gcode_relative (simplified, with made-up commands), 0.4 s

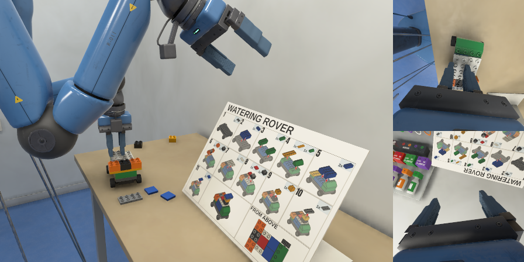R 551 -249 410, 81 -6 -58, -25 86 -44, 94. L 309 100 96, 0 0 -100, 100 10 0, 25. Base. Camera 293 -762 449, 29 90 -32, 95 -30 3

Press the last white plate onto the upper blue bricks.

T2 G91 G1 X-0.1 Y0.1 Z-1.7 A0.0 B0.0 C0.0 S0.0
